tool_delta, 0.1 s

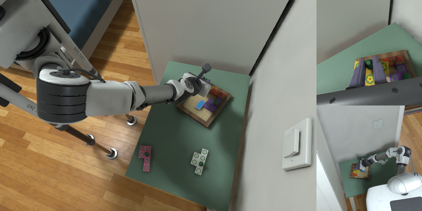R 110 683 432, 47 67 58, 78 -1 -63, 16. Camera 1577, -12 90 43, 99 13 0

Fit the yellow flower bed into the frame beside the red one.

R493523503513500488484
